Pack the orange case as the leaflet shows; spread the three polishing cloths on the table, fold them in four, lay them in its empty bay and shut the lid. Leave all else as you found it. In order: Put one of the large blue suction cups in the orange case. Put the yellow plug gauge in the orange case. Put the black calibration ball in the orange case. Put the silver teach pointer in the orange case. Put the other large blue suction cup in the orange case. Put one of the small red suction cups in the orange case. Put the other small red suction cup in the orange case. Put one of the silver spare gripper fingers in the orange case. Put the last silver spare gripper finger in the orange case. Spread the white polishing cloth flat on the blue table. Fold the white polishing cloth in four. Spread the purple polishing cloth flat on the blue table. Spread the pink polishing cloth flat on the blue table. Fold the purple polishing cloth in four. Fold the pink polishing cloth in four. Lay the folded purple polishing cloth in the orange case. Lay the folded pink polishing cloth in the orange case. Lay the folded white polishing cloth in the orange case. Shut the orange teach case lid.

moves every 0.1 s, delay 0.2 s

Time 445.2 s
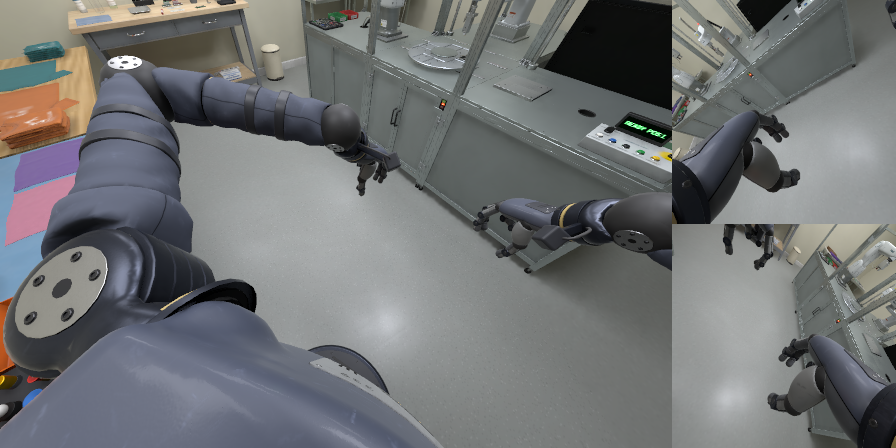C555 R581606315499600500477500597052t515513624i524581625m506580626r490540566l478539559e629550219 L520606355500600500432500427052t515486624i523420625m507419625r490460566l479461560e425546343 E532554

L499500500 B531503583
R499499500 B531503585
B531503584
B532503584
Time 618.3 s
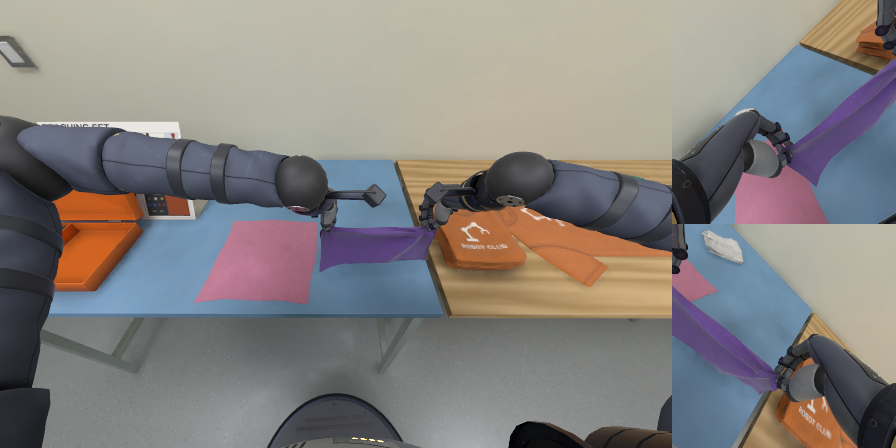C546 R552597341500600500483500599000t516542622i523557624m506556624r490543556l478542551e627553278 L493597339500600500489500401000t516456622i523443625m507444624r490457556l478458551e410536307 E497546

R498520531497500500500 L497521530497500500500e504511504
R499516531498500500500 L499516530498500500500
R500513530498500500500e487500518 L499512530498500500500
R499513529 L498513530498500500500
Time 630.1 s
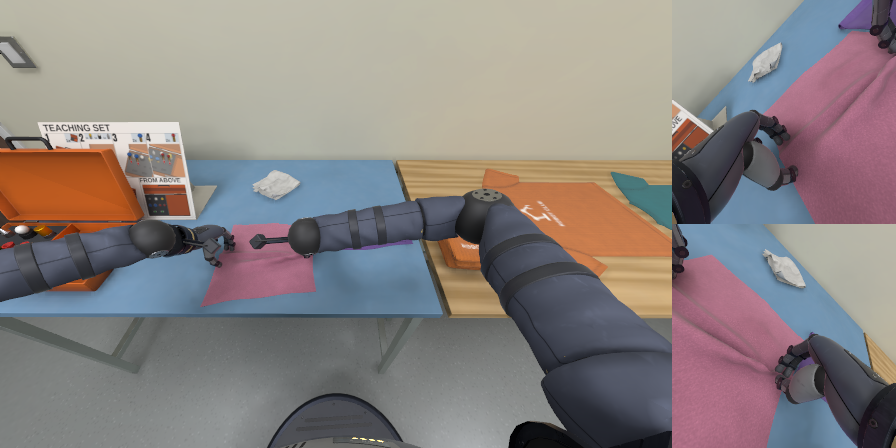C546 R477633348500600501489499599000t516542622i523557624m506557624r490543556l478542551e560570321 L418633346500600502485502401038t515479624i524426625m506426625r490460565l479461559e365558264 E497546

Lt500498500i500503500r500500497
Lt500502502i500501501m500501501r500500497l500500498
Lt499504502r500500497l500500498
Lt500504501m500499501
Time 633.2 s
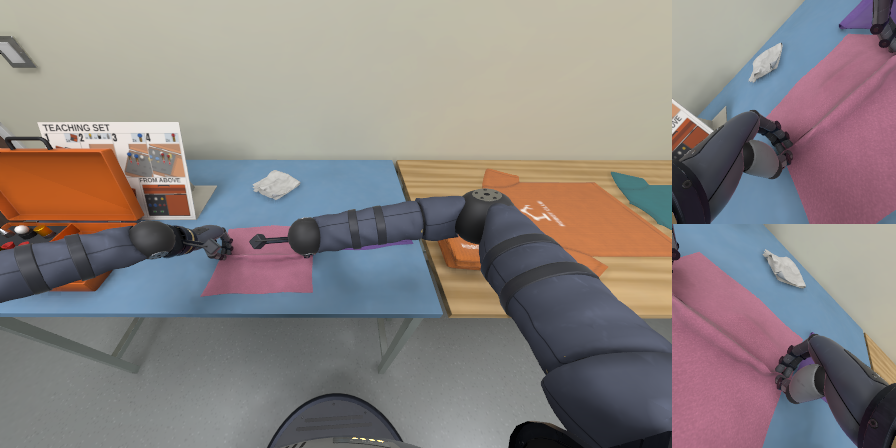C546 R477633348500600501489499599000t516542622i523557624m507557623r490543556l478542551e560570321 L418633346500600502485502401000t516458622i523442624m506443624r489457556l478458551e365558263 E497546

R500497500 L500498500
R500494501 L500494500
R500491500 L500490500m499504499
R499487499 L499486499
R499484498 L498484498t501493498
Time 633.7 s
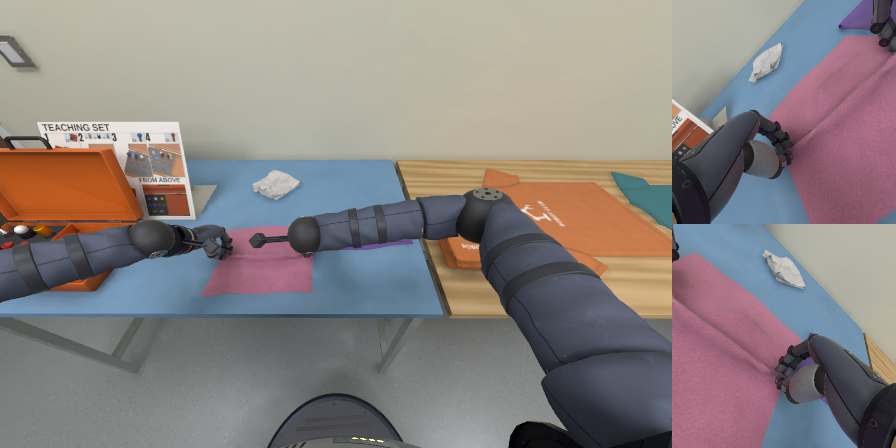C546 R477632348500600501489499599000t516542622i523557624m507557624r490543556l478542551e560570321 L418632346500600502485502401000t516457622i523442624m506443624r489457556l478458551e365558263 E497546

R498488498 L499489499
R499495499 Li500504499
L500500500
L500500500m500504498
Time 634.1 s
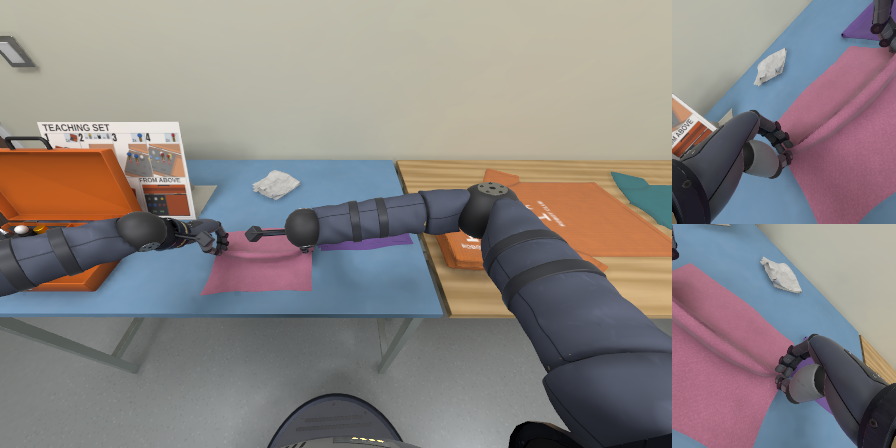C546 R477627348500600501489499599000t516542622i523557624m507557623r490543556l478542551e560567321 L417627346500600502485502401000t516457622i523442624m506443624r489457556l478458551e364556261 E497546

Lt501492497i499505499
hold
hold
R500496499500499500500 L500496499
R499491497 L499490497m500505498
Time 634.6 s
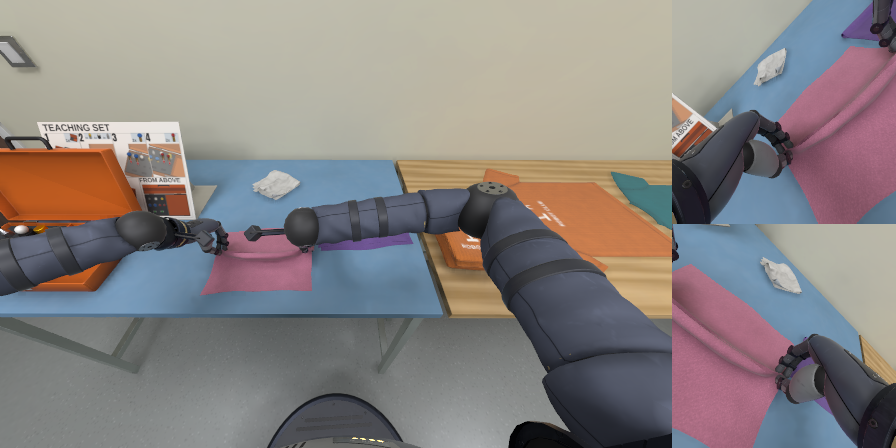C546 R477627348500600501489499599000t516542622i523557624m507557623r490543556l478542551e560567321 L417627346500600502485502401000t516457622i523443625m506443624r489457556l478458551e364556261 E497546

R498483495 L497483495
R496477492500499500500e497485502 L496477493499499500500
R495471490 L495471491i499505498e497492488
R495467489499499500500 L496467490499499500500e496487485
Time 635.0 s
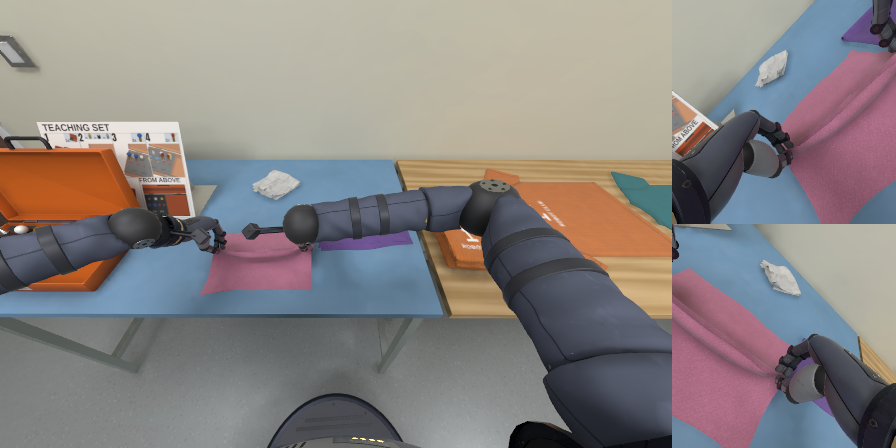C546 R476623346500600501488499599000t516542622i523557624m507557623r490543556l478542551e560566321 L417623344500600502485502401000t516458622i523443625m506444624r489457556l478458551e363556259 E497546

R496464489 L497464490e497489487
R499467490 L498466489
R499468492 L499469492499500500500
R500474493 L500474493
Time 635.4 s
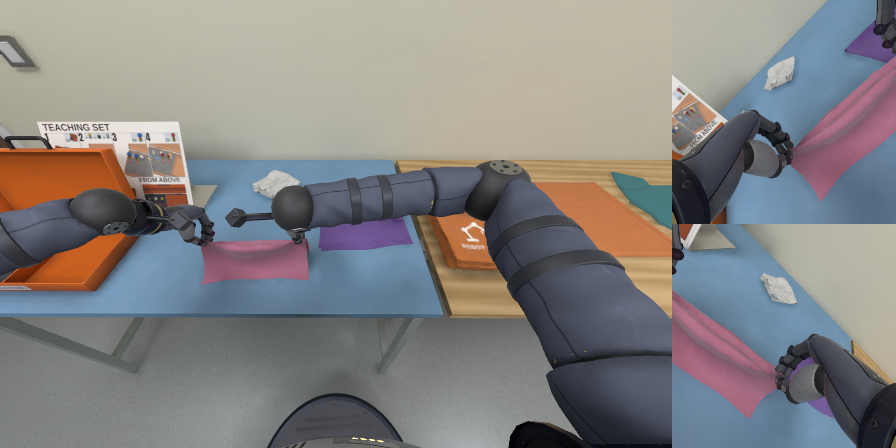C546 R474610342500600500487500599000t516542622i523557624m507557623r490543556l478542551e559557322 L415609340500600501487501401000t516458622i523443625m506443624r489457556l478458551e362552253 E497546

R500480495 L500480495
R501486497 L500486497
R500493498 L500492498
R500499501 L500499501
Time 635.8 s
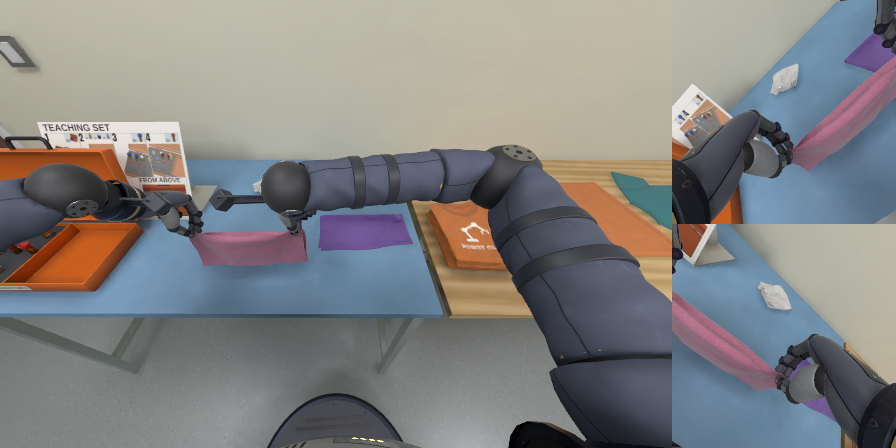C546 R474598339500600500487500599000t516542622i523557624m507557623r490543556l478542551e559551322 L415598337500600500487500401000t516458622i523443625m506443624r489457556l478458551e361551250 E497546

R500510509498500500500 L500511509498500500500
R500520518496500500500 L500521518496500500500
R500524526496500500500 L500523526496500500500
R500522530497500500500 L500521530497500500500
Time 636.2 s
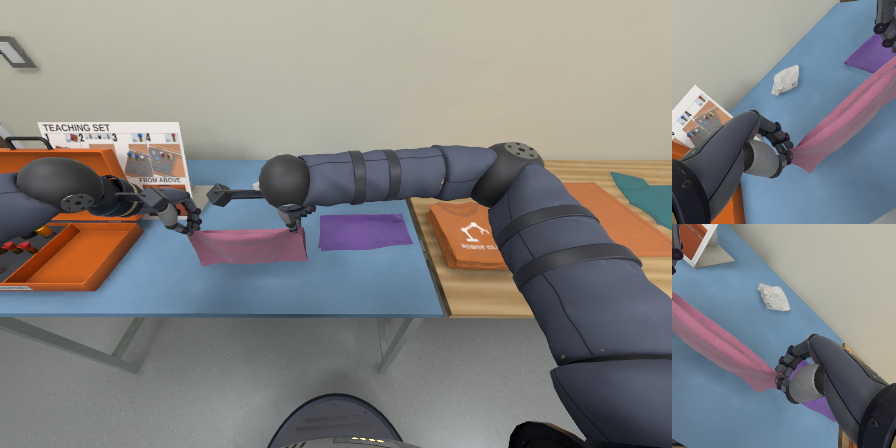C546 R474598340500600499487501599000t516542622i523557624m507557623r490543556l478542551e559551322 L415598338500600499487499401000t516458622i523443625m506443624r489457556l478458551e361551251 E497546

R499517531498500500500 L500517531498500500500e510497528
R499513530498500500500 L499513530498500500500e511495527
R500513530 L499512530498500500500
R500515530498500500500 L500515529498500500500
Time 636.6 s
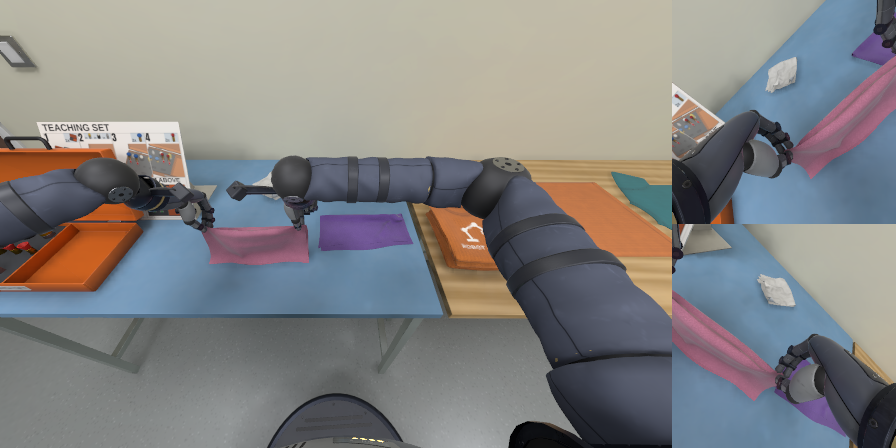C546 R474607352500600494487506599000t516542622i523557624m507557623r490543556l478542551e558557322 L415607350500600494487494401000t516458622i523443625m506444624r489457556l478458551e365550263 E497546

R499518529498500500500 L500518529499500500500
R499519528498500500500 L499519529499500500500
R499520526 L499521527499500500500
R500521525e490508499 L499521526
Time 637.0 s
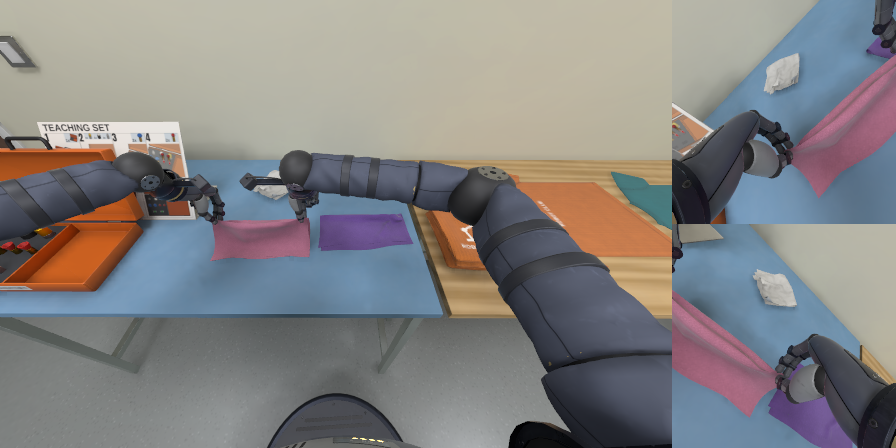C546 R473613364501600490487510599000t516542622i523557624m507557623r490543556l478542551e555561322 L414613362500600490487491401000t516458622i523443625m506444624r489457556l478458551e370550274 E497546

R500522524 L500522524
R500521523 L500521522e514508518
R500520519 L500519519e514505517
R500516516 L499516517e512507514
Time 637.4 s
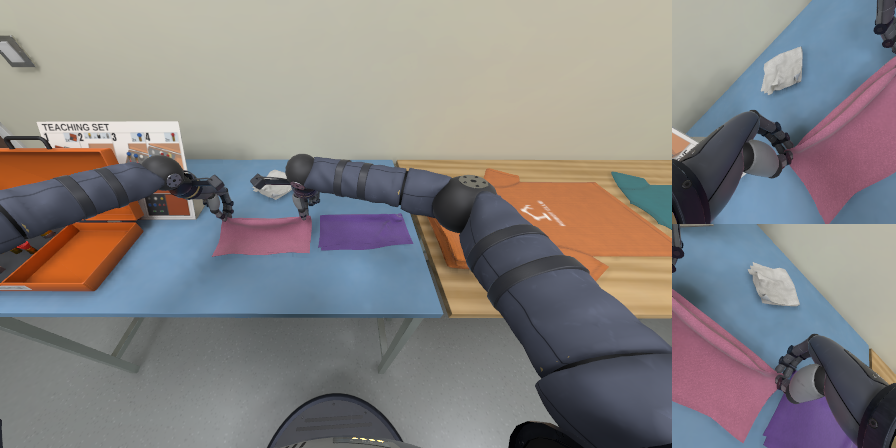C546 R473622375501599489487511598000t516542622i523557624m507557623r490543556l478542551e550565322 L414622374501599489486489402000t516458622i523443625m506444624r489457556l478458551e377554284 E497546

R500513512 L500512512
R500508509 L500508508
L500504504
hold
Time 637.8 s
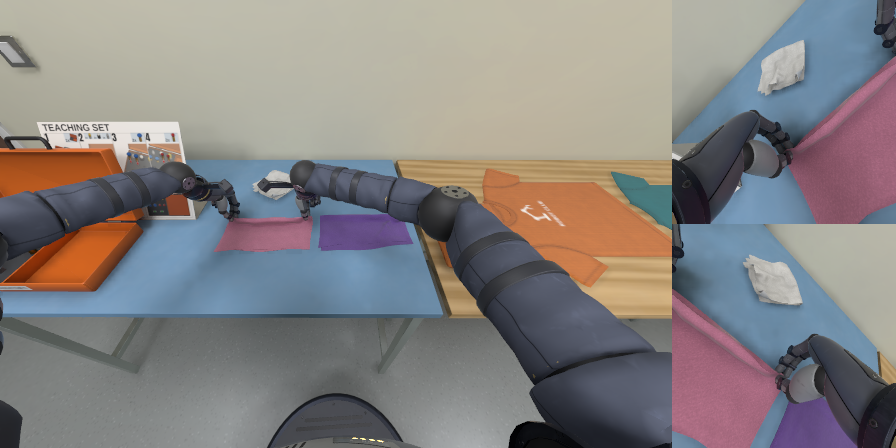C546 R473630383501599489487511598000t516542622i523557624m507557623r490543556l478542551e545569321 L414630381501599489487489402000t516458622i523443625m506444624r489457556l478458551e382557290 E497546

R500500500
hold
hold
hold
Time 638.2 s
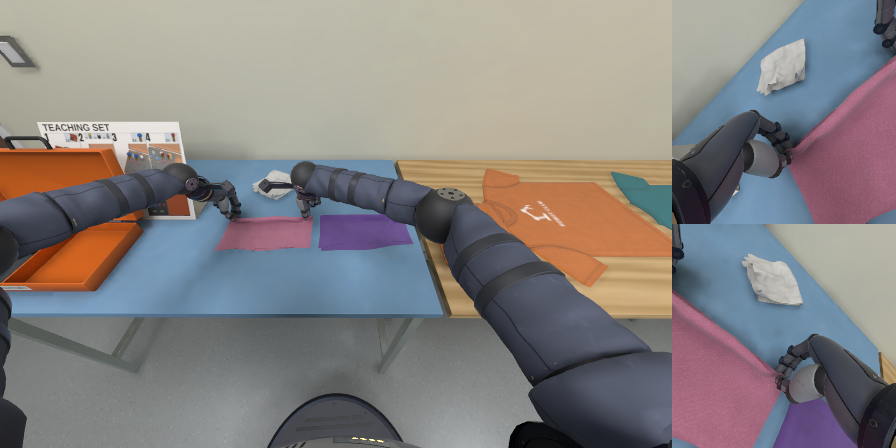C546 R473631384501599490487510599000t516542622i523557624m507557623r490543556l478542551e544570321 L414631382500599489487490401000t516458622i523443625m506444624r489457556l478458551e383558291 E497546

hold
R500500501500500501500 L500500501500499500500
R500500503t501505498m499498499 L499500503t500494498i499503499m500503499r500500501l500501501
R500501505501500500500t500501500i500499500m500501500r500500502l500499501 L499501505501500501500t500503500i500498500m500498500r501503503l501502504
R500501506502500500500t500493502i501504501m500505501r500498506l501498505 L500501507502500501500t499509502i501496501m500495501r501503506l501501505
R500501507503500500500t499484503i501511502m500511502r500498505 L501501508502500500500t499517502i501489501m500488501r500501506l501501505
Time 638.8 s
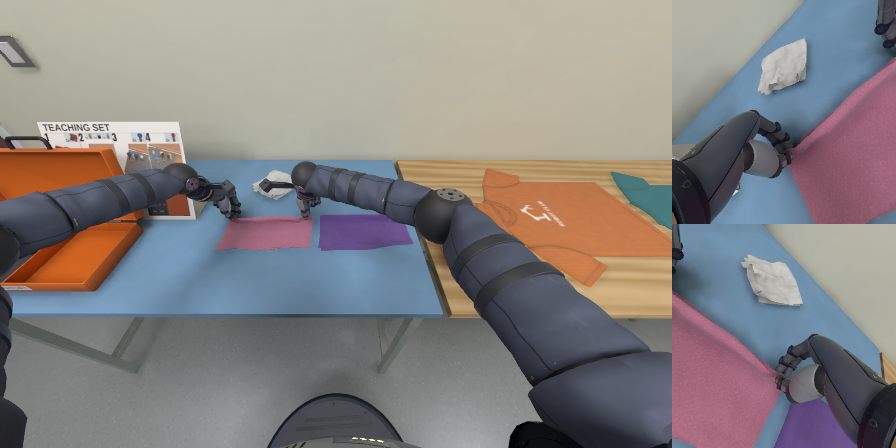C546 R473631384500599490487510599000t516542622i523557624m506557623r490543556l478542551e544570320 L413631383501599490487490401000t516458622i523443625m506443624r489457556l478458551e383558291 E497546

R500500508503500500500t499488502i501507501m500506501r500498507l501499506 L500500508503500500500t499510502i500495501m500494501r500500504
R500499510503500500500t500488501i500508501m500508501 L500499510504500500500t500511500i500492500m500492500r500500502
R500498511504500500500l500499502 L500498511504500500500r500500502l500500502
R499495512505500500500i500504500l500500502 L500495512505500500500t500504500r500500502
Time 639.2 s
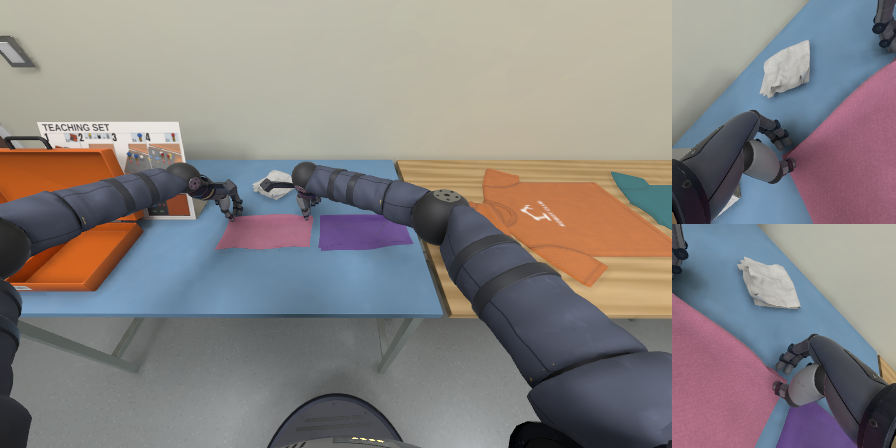C546 R473631387500600493486507599020t515530624i524565625m506565625r490540562l479540556e542570320 L413631386500600493487493401022t515471624i524434626m506434625r490460562l479460557e385559293 E497546

R500492511505500500500t500498500m500502500r500500501 L500492511505500500500t500502500i500498500m500498500r500500502
R500487509505500500500t500498500i500502500 L500487508505500500500t500501500r500500502l500501501
R502483504505500501500t500497500i500502500m500502500 L501483504504501500500t500502500i500498500m500498500
R513476491504497501500t500498500 L506482496502507500500
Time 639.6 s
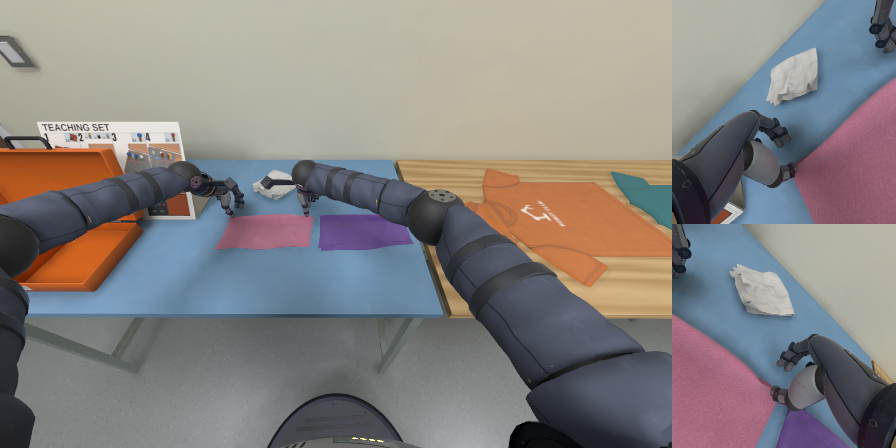C546 R473629393500600499486501599031t515524624i524570625m506570626r490540566l478539560e540570320 L413629391500600499487499401031t515476624i524430625m506430625r490460565l479460558e386560294 E497546

R527471480502495501500t500498500i500502500m500502500e552482506 L512484489500513500500t500502500i500498500m500498500
R537471475502494501500i500501500e561482502 L515485485499516501500e492494493
R540476474501494501500i500501500e559486497 L516486485499517501500t500502500i500499500m500499500e494495496
R542482475501493501500e559489492 L514488486498518500500i500499500m500499500e495498497
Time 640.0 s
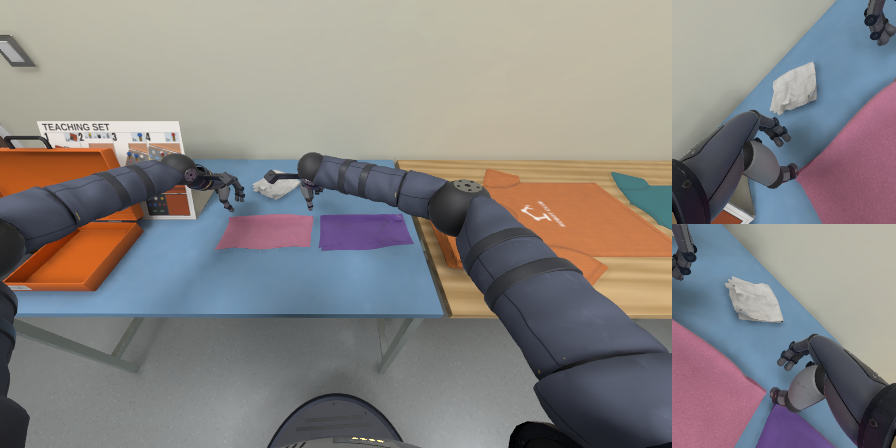C546 R478620390499600505483495598035t515522624i524572626m506572626r490540566l478539560e553565322 L416623390500600503478503403035t515478624i524428625m506428625r490460566l478461559e384558292 E497546

R544486476501493501500t500499500m500501500 L512492488498518499500i500499500m500499500e497502496
R546489477501493500500 L512495490499517499500i500499500m500499500
R547489477502493501500i500501500 L512497491500517500500t500501500i500499500m500499500
R548490476502493501500 L511499491500517500500i500499500m500499500
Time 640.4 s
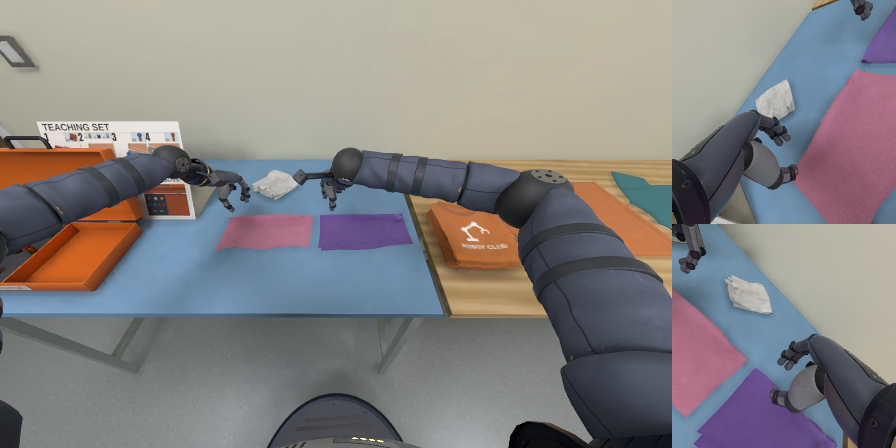C546 R495612380497600508474491596037t515521624i524573626m506573625r490540566l478539560e578560319 L422618384500600501454500411038t515480624i524427626m506427625r490460566l478461559e382556290 E497546

R547490477501493501500t500499500m500501500 L511501491500517500500t500502500i500498500m500498500
R546490477501493501500 L511501492500518499500i500499500m500499500
R546490477501492501500t500499500i500501500e546494463 L511501492500518499500i500499500m500499500
R547490477502493501500e543493459 L510500492500517500500
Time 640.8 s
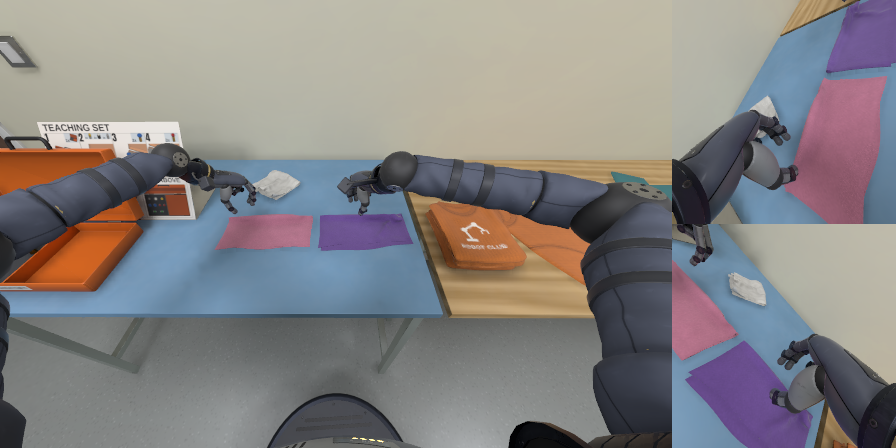C546 R515607370495599511464488593038t515520624i524574626m506574626r490540566l478539560e600559308 L426617381500600501433501426040t514481624i524425626m506425625r490460566l478461559e382559290 E497546

R547490477502493501500t500499500m500501500 L510501492500517500500t501502500i500499500m500499500
R547490477501493501500 L510500492500517500500i500499500m500499500
R546490478501493501500t500499500i500501500 L511501492500517500500i500498500m500498500
R546490478502493501500 L511501492500517500500t500501500e508502508
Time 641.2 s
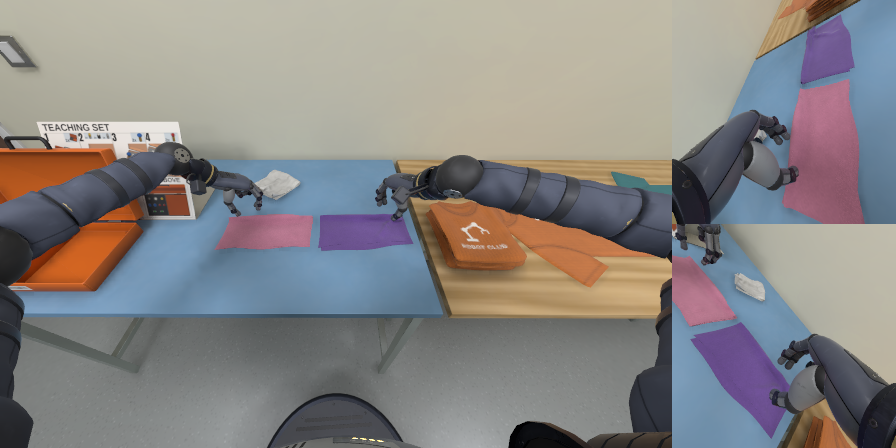C546 R535603361492599514455484588040t515519624i524574626m506574626r490540566l478539560e619557291 L431617377501600501416501446042t515482624i524424626m506424625r490460566l478461559e384562292 E497546

R545490478502493500500t500499500m500501500 L511501492500517499500t500501500e509502509
R540491480502494500500 L510500492500517499500i500499500m500499500e509500509
R534492483501495501500t500499500i500501500 L510500493500517500500t500502500i500499500m500499500e510502508
R526495488500496501500 L509501494500515500500t500501500e510502509
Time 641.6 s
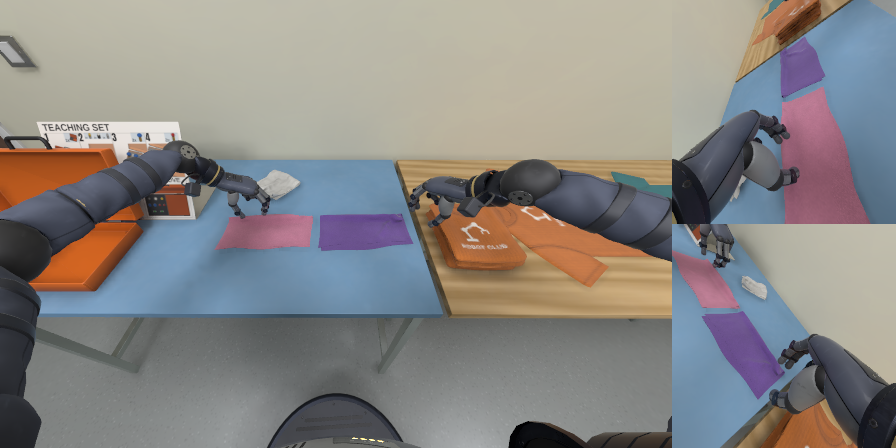C546 R554599352489598516447481582042t515519624i524575626m506575626r490540566l478539560e631556269 L436618374501600501405501469046t515484624i524423626m506423625r490460566l478461559e387564295 E497546

R518496492500497500500 L507501495499512500500t500502500i500499500m500499500e508501505
R509499496500498500500 L505501496499509500500t500501500i500499500
R503499499 L504500497500507500500
L502500498
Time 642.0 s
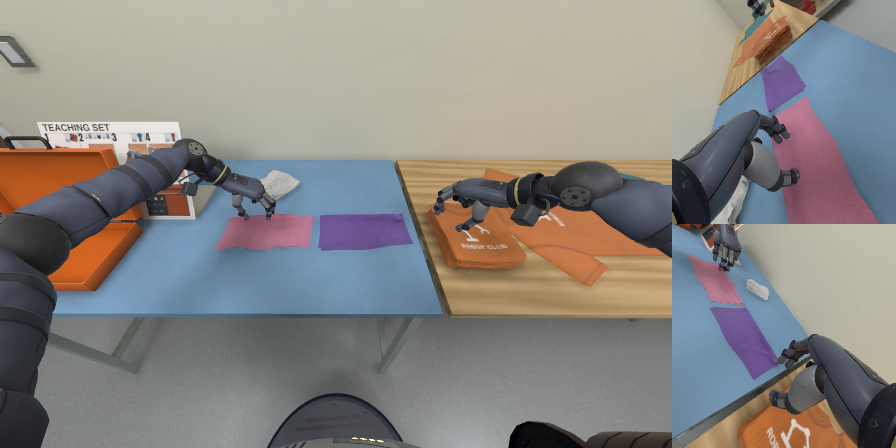C546 R566596346487598517442479579043t515518624i524576626m506576626r490540566l478539560e635556256 L439618371502600500400502490048t515485624i524422626m506422625r490460566l478461559e390564298 E497546

L501500499500501500500
hold
hold
L502509501
L505519502
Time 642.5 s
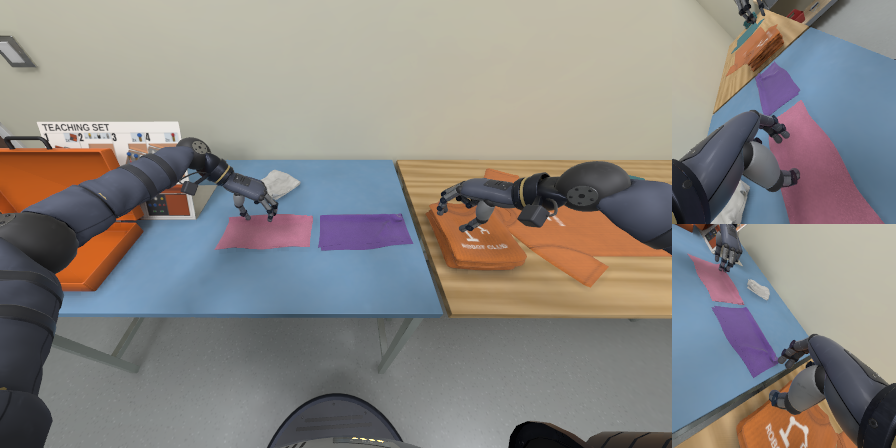C546 R567596346487598517441479578043t515518624i524576626m506576626r490540566l478539560e635556255 L441618370502600500400502497049t515485624i524421626m506421625r490460566l478461559e392564299 E497546

L507523502
L507522503
L504520502
L501518500
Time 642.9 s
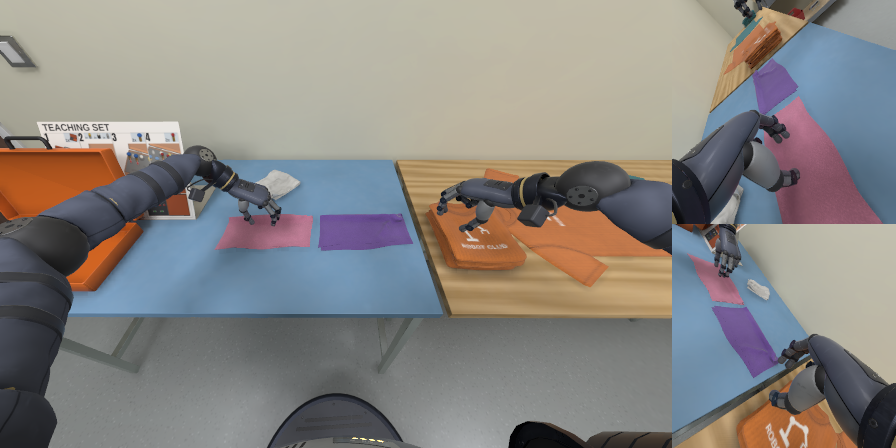C546 R567596346487598516441479578043t515518624i524576626m506576626r490540566l478539560e635556255 L443624371502600500400502497049t515485624i524421626m506421625r490460566l478461559e394567300 E497546

L500513500
L500508500
L500505500
L500504499500501500500
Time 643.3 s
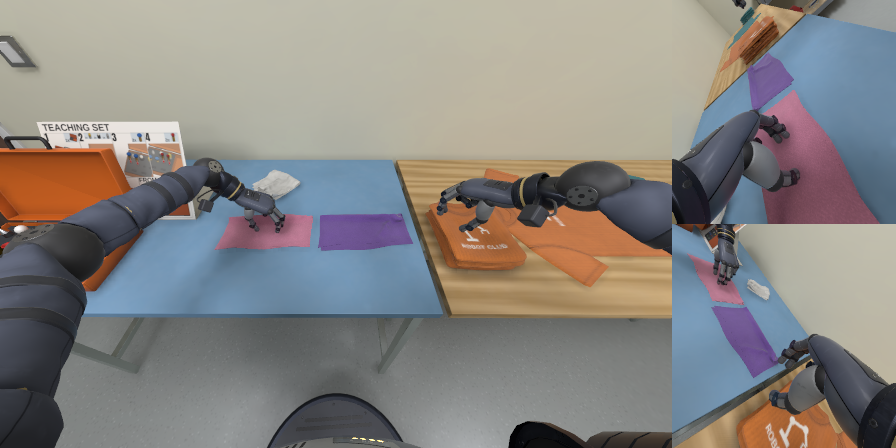C546 R567596346487598517441479578043t515518624i524576626m506576626r490540566l478539560e635556255 L444632371502600500400502497049t515485624i524421626m506421625r490460566l478461559e396571300 E497546

hold
L500503500
Lt500499500
Lt500494500i500503500m500503500r500500499
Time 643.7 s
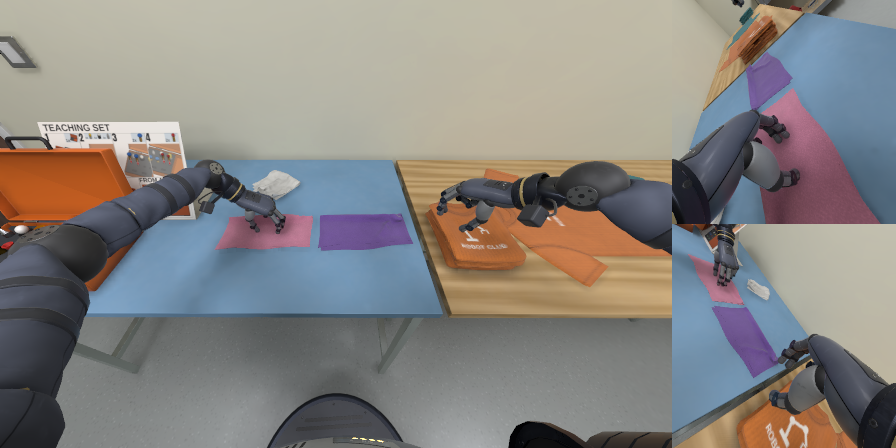C546 R567596346487598517441479578043t515518624i524576626m506576626r490540566l478539560e635556256 L444633371502600500400502498050t515486624i524421626m506421625r490460566l478461559e396572301 E497546

Lt501488499i499506499m500505499r500500497l501500498
Lt501484498i499508499m500507498
Lt501486498i499507499m500507499r500500497l501499497
Lt501490498i500506499m500506499r500500497
Lt500497500i500504500m500504500r500500497l500500498
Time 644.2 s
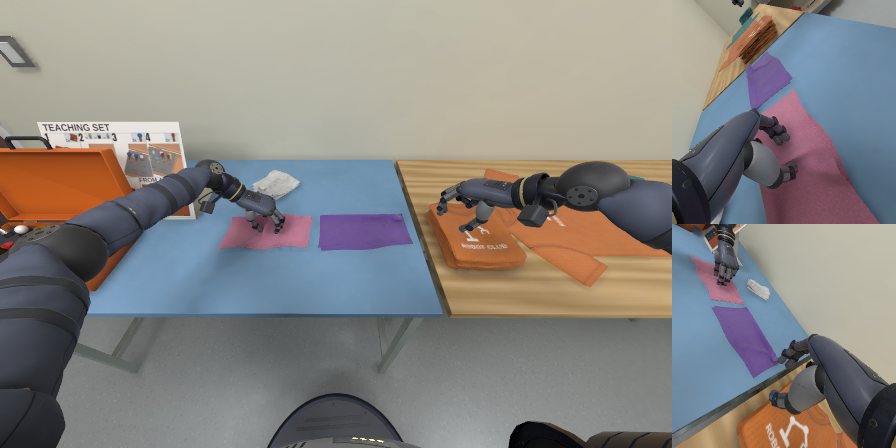C546 R567596346487598517441479578043t515518624i524576626m506576626r490540566l478539560e635556256 L444633372502600500400502498032t515474623i523427625m506427624r490460563l479461557e396572301 E497546

Lt500501501r500500497l500500498
Lt499503501i500501501m500500501r500500499
Lt499505501i500499500m500498501r500500502l500500501
Lt499508501i501497500m500496501r500500504l500501504
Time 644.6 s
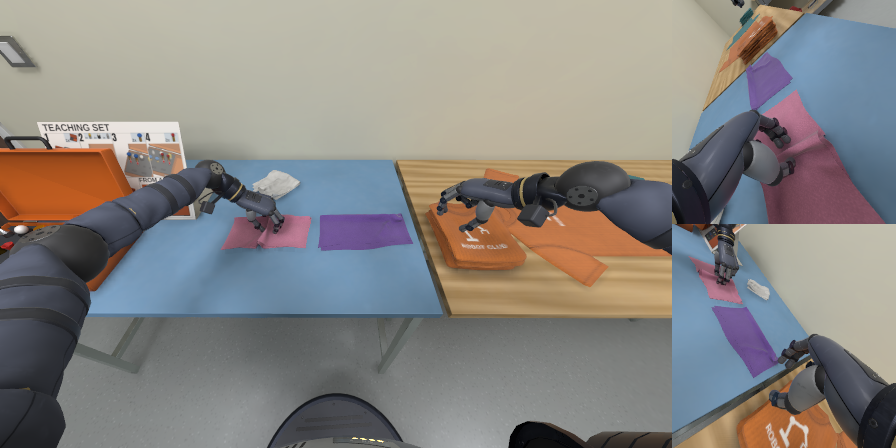C546 R567596346487598517441479578043t515518624i524576626m506576626r490540566l478539560e635556256 L444633371502600500400502498023t516469623i523431625m506432624r490460560l479460555e396572301 E497546

Lt500508502i501496501m500496501
Lt500508502i501496501l500500504
Lt500507502i500497501m500498501r500500502l500500502
Lt500499500i500501500m500501500
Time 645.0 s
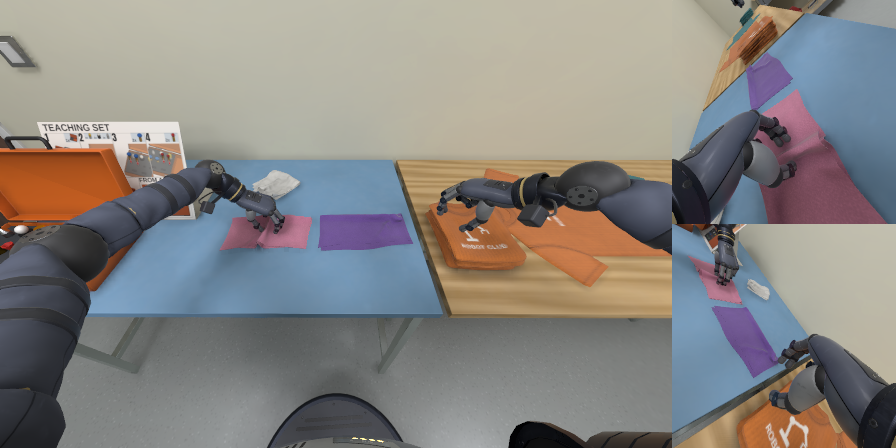C546 R567596346487598517441479578043t515518624i524576626m506576626r490540566l478539560e635556256 L444633372502600500400502498031t515475624i524429625m506428625r490460564l479461558e396572301 E497546

R499500500 Lt501493499i499504499m500504499r499500500l500500499
Lt501489498i499506499m500505499r500500497l501500497
Lt501492498
Lt501490498i500505499m500504499r500500497l501499497
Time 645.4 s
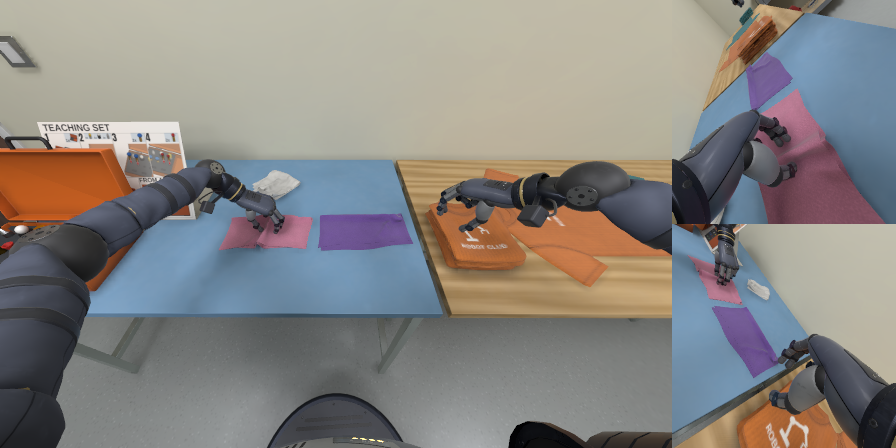C546 R566596346487598517441479578043t515518624i524576626m506576626r490540566l478539560e635556256 L444633372502600500400502498029t515474624i523430625m506430625r490460565l478461559e396572301 E497546

Lt501492498i500505499m500505499r500500497l501499497
Lt501493498
Lt500494498i500504499m500504499r500500497l500500498
Lt500496499r500499497l500500498
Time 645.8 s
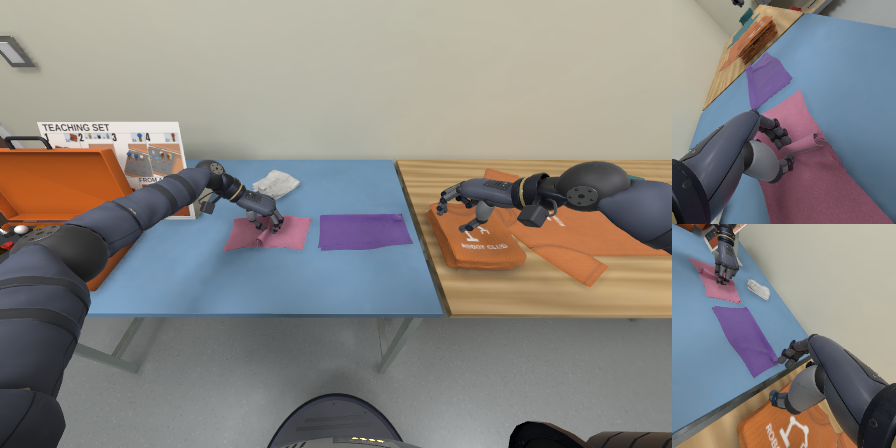C546 R566596346487598517441479578043t515518624i524576626m506576626r490540566l478539560e635556256 L444633371502600500400502498013t516463622i523435624m506435624r490460561l479460555e396572301 E497546

Li500503500m500502500l500500498
Lt500500501l500499498
Lt500503502i500500501m500499501r499499499
Lt500504502
Lt499504502m500499501r499498500
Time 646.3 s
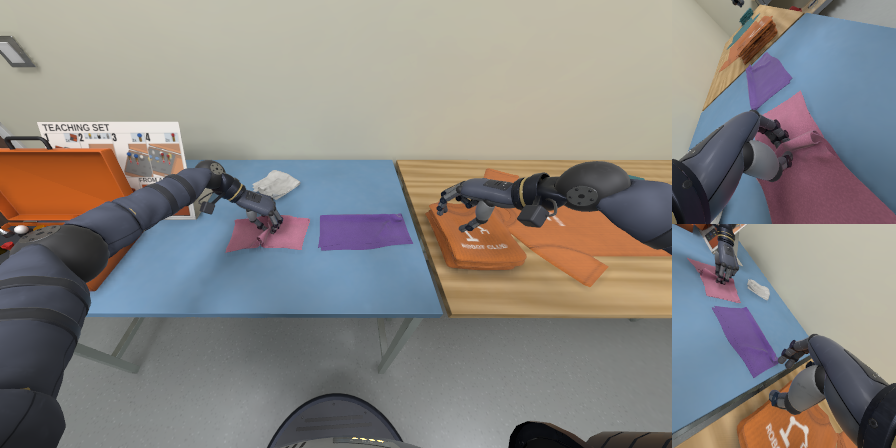C546 R566595346487598517441479578043t515518624i524576626m506576626r490540566l478539560e635556256 L444633371502600500400502498006t516459621i523439624m506438623r491459557l479459552e396572301 E497546

Lt499504502i500499501r500499502l500500502
Lt500504501r500500503
Lt500503501r500501503l501501503
Lr500501503l501501503
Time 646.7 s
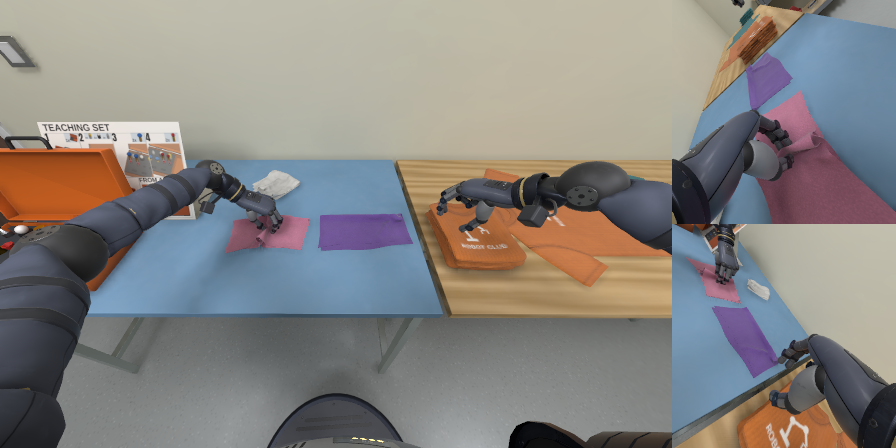C546 R566595346487598517441479578043t515518624i524576626m506576626r490540566l478539560e635556256 L444633371502600500400502498010t515463623i523438624m506437624r490458558l478459553e396572301 E497546

Lt500497500i500501500m500502500
Lt501492498i500504499m500505499r500500499l500499500
Lt501490496i500505498m500506498r500499497l500500498
Lt501491497i500505499l500500498
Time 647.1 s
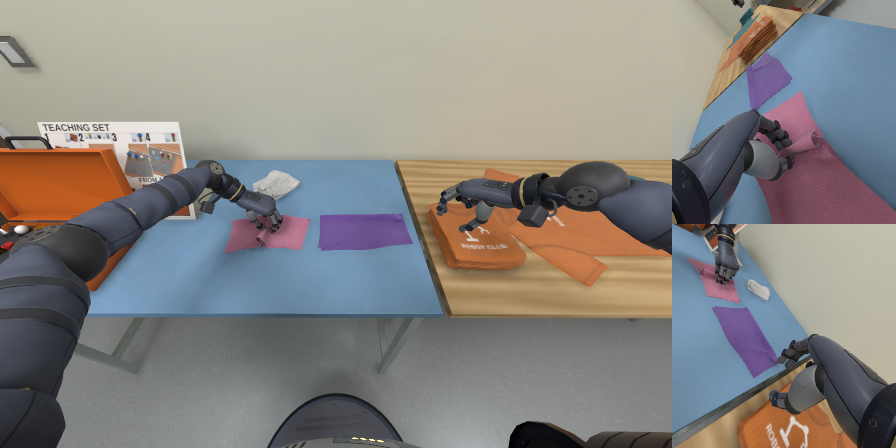C546 R566595346487598517441479578043t515518624i524576626m506576626r490540566l478539560e635556256 L444633371502600500400502498009t515463623i523439625m506438624r490459561l479460556e396572301 E497546

Lm500503499r500499497l500499498
Ll500499498
Li499503499m499503499r500499498l500499498
Lt500493498i499504499m499504499r500499498l500499498
